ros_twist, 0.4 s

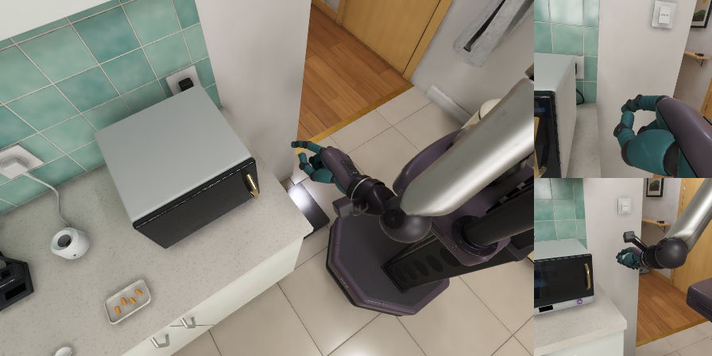R 247 388 159, 51 39 -76, 84 -43 34, 0, tips 33 78 94, 29 110 121, 5 40 64, -10 38 59, -22 38 55. Camera 29 600 714, 40 -22 -89, -54 -84 -3

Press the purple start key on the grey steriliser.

twist: {linear: {x: -0.113, y: 0.112, z: -0.140}, angular: {x: -0.43, y: -0.06, z: 0.35}}
gripper: {position: 0.000}
thumb: {thumb_x: 0.000, thumb_y: 0.000, thumb_z: 0.000}
index: {index_x: 0.000, index_y: 0.000, index_z: 0.000}
middle: {middle_x: 0.000, middle_y: 0.000, middle_z: 0.000}
ring: {ring_x: 0.000, ring_y: 0.000, ring_z: 0.000}
little: {little_x: 0.000, little_y: 0.000, little_z: 0.000}
